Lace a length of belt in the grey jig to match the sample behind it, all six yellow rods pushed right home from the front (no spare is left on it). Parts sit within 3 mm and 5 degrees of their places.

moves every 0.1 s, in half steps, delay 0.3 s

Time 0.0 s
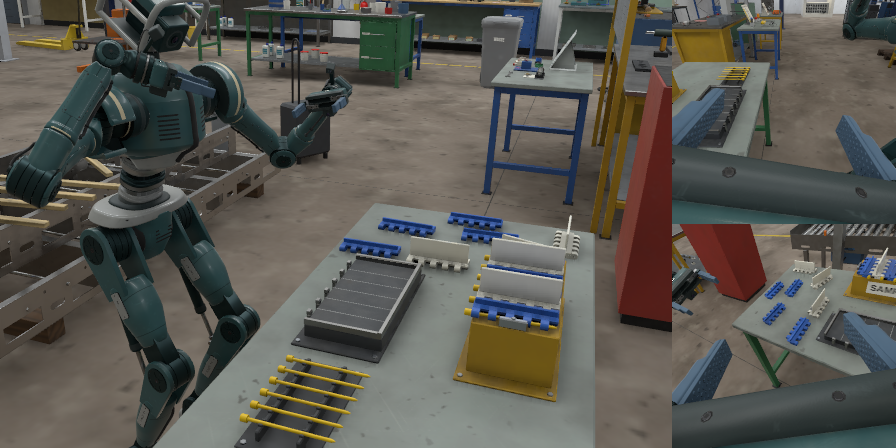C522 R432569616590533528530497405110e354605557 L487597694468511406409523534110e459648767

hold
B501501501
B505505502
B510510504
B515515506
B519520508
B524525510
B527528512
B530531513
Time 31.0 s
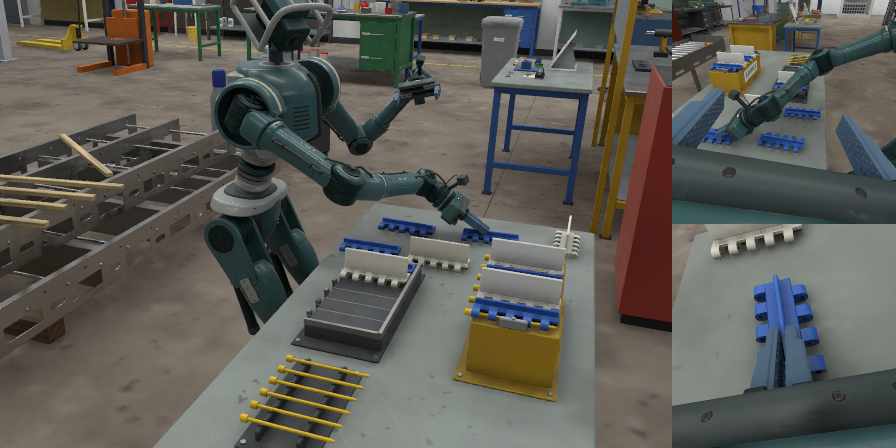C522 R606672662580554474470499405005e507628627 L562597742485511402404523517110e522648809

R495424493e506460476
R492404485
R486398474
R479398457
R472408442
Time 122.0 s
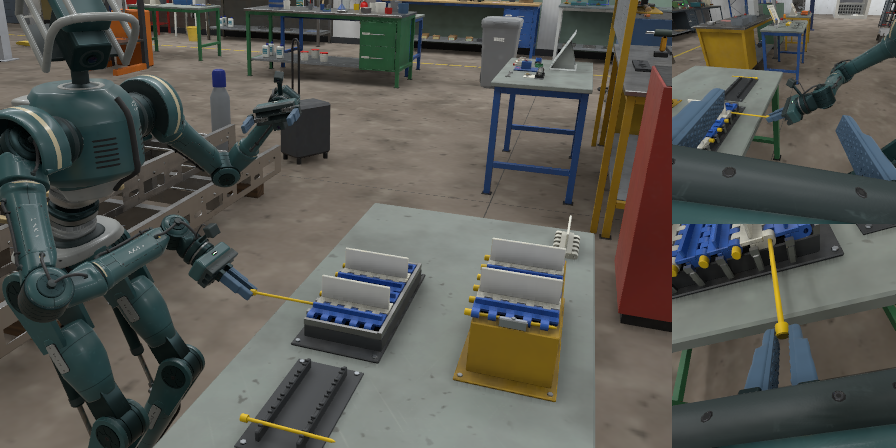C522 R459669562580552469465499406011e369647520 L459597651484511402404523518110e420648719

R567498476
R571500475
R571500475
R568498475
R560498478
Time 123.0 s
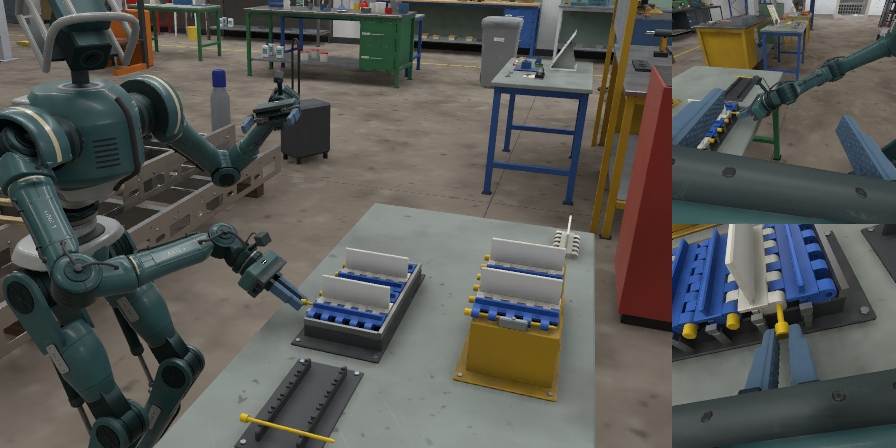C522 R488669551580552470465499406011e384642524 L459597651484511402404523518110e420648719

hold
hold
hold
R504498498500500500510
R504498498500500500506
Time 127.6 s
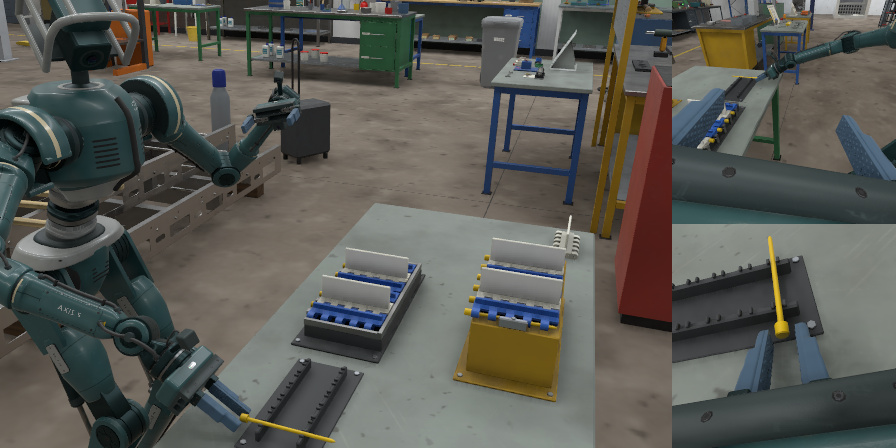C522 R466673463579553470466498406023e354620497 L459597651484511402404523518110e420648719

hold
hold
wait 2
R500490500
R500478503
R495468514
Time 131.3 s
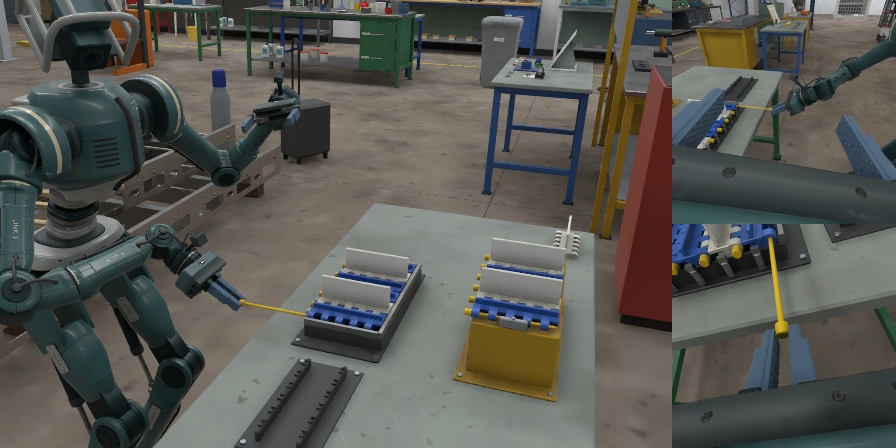C522 R454669550580552470466499406011e357647514 L459597651484511402404523518110e420648719

R508500497
R519500493
R539500486
R556500480
R568500475
R572500473
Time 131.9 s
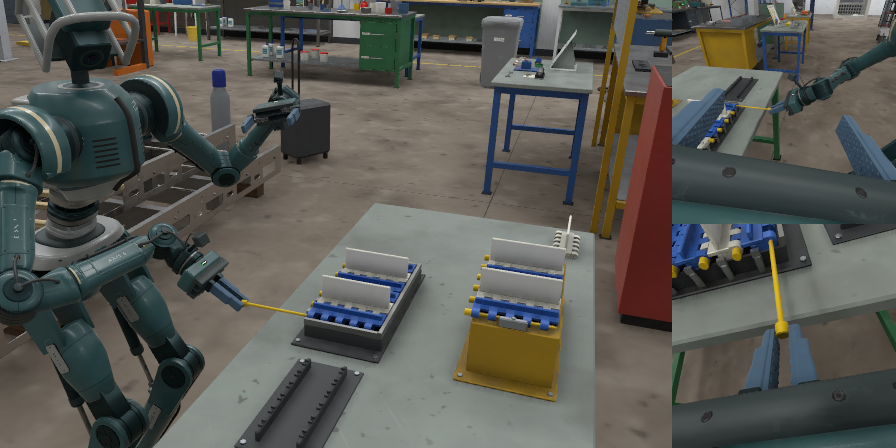C522 R457669549580552470466499406011e360646515 L459597651484511402404523518110e420648719

R571500475
R567500476
R558498480500502500500
R549498482
R539500484
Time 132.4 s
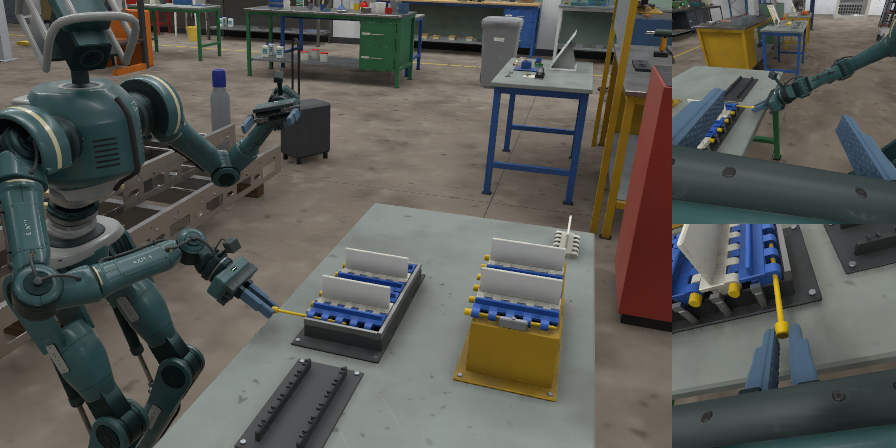C522 R475670543580553470466499406011e370644517 L459597651484511402404523518110e420648719

R530500487
R521500492
R513500498
R506498500
hold
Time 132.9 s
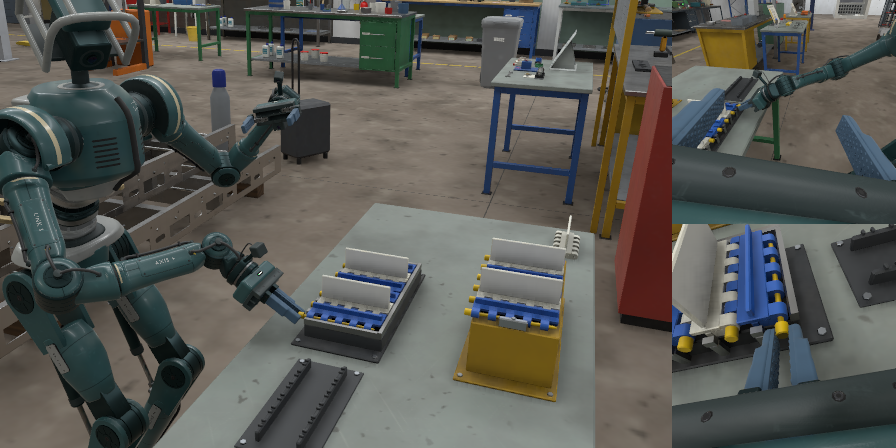C522 R487670538579553469465499406011e377642519 L459597651484511402404523518110e420648719

hold
R504498498499500499510
R504496498500500497506
hold
R500496503
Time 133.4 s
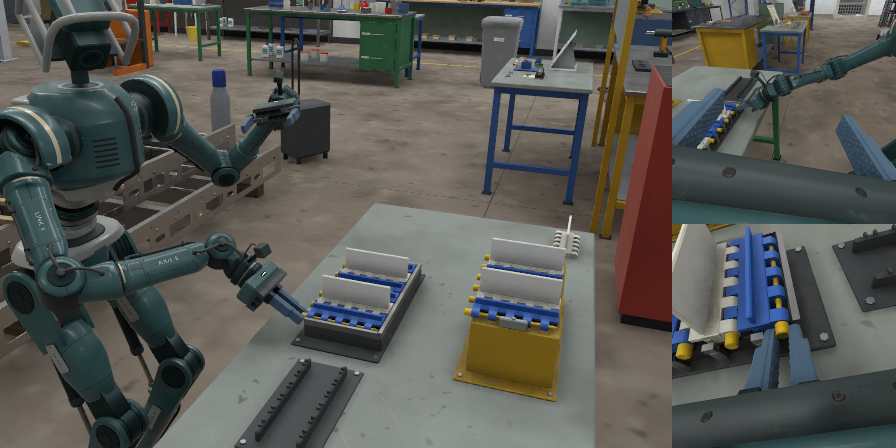C522 R487669538579553469465499406014e377642520 L459597651484511402404523518110e420648719

R497490503
R496478502
R495462503
R492446503500500500540
R482432505500500503540
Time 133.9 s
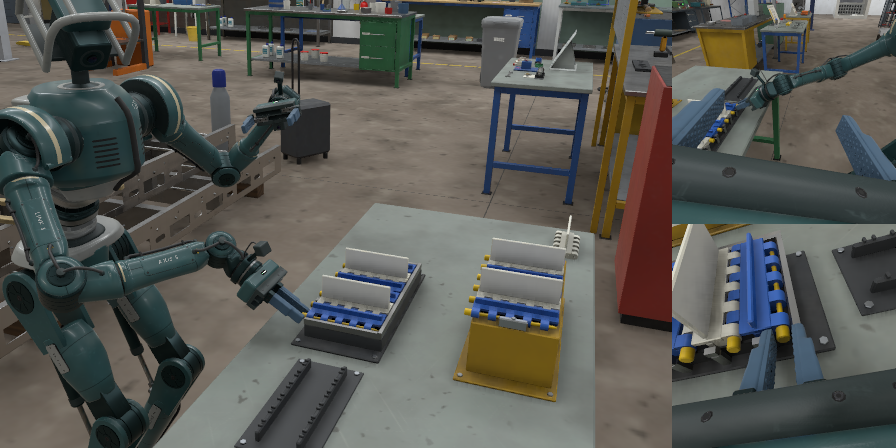C522 R487667538580552469464499407017e377642519 L459597651484511402404523518110e420648719

R472418507499500501540
R458416514500500500540
R450422517500500500533
R447434520e492490488
R449446518
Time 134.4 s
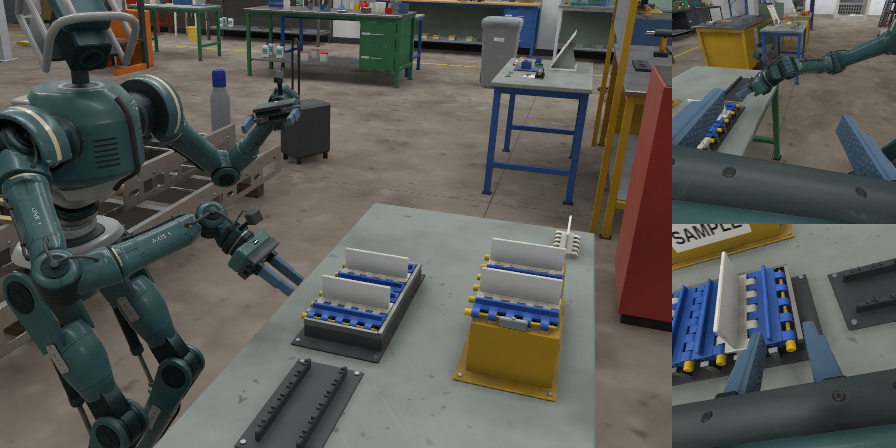C522 R481648540580552469465499406046e378636514 L459597651484511402404523518110e420648719

R457462515
R465472512
R475482507
R485488505
R493494502
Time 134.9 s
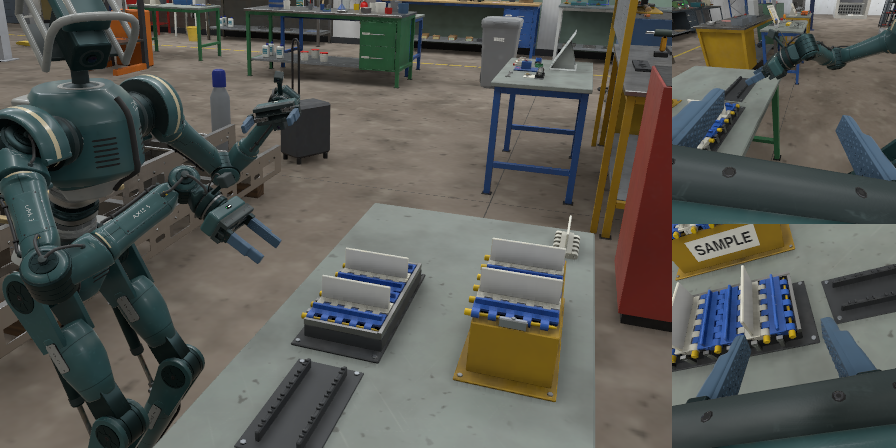C522 R469635545580552470465499406070e376633512 L459597651484511402404523518110e420648719

hold
hold
hold
hold
hold
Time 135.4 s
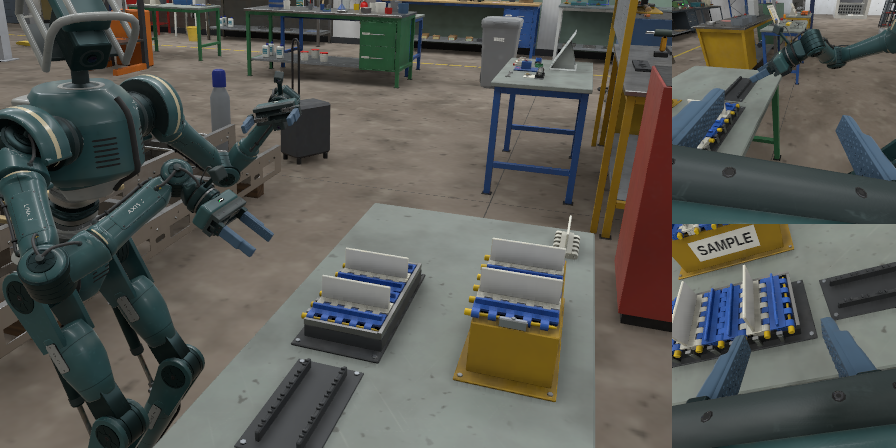C522 R467633545579552469465499406070e376633511 L459597651484511402404523518110e420648719

hold
hold
hold
hold
hold
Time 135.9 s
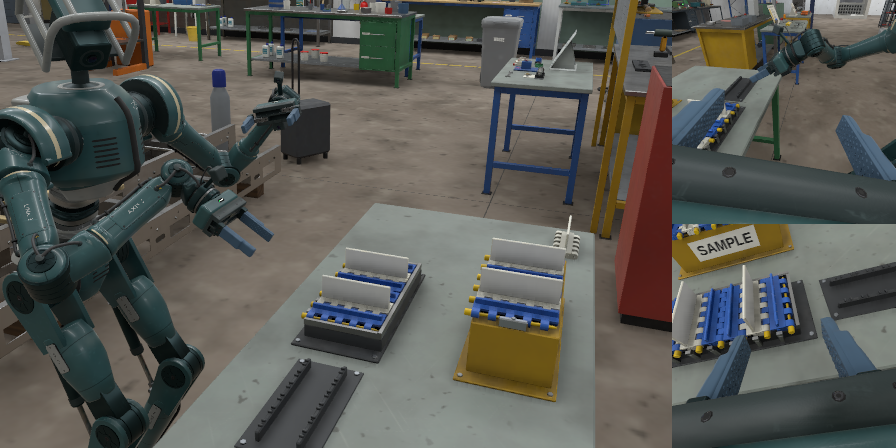C522 R467633545579552469465499406070e376633511 L459597651484511402404523518110e420648719

done
